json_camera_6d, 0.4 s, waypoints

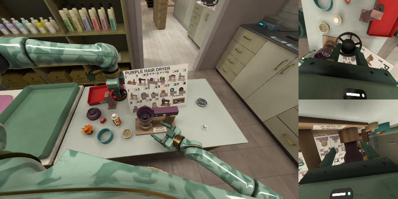R 49 173 579, -71 -26 65, -65 61 -46, 82. L -161 -40 531, -2 57 82, -12 -81 57, 43. Base. Head 12 52. Camera 643, 0 -61 -79
{"right": {"position": [0.049, 0.173, 0.579], "rotation": [0.276, 0.752, 0.598, -0.645, 0.606, -0.465], "gripper": 0.082}, "left": {"position": [-0.161, -0.040, 0.531], "rotation": [-0.993, 0.089, -0.082, -0.120, -0.814, 0.569], "gripper": 0.043}, "base": [0.000, 0.000, 0.000], "head": [0.210, 0.908]}

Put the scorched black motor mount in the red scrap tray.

{"right": {"position": [0.049, 0.173, 0.579], "rotation": [0.277, 0.753, 0.598, -0.645, 0.606, -0.465], "gripper": 0.082}, "left": {"position": [-0.285, -0.078, 0.604], "rotation": [-0.991, 0.078, -0.111, -0.124, -0.855, 0.504], "gripper": 0.033}, "base": [0.000, 0.000, 0.000], "head": [0.208, 0.907]}
